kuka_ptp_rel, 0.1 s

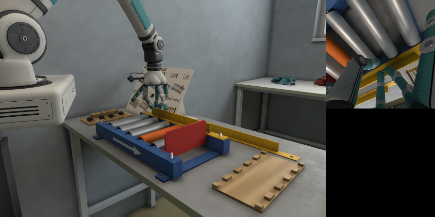R joints -39 35 105 -1 41 14, 468 331 133, 1 -1 -100, 90 44 0, 19, tips 0 -17 146, 113 -36 129, 11 14 147, -10 14 146, -112 -37 129. Torso joints 732. Base. Camera 251 -632 378, 25 93 -26, 97 -26 -2

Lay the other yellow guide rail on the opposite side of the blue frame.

PTP_REL {A1 0.23, A2 -0.17, A3 -0.17, A4 0.02, A5 0.33, A6 -0.25}
GRIP(19.4)
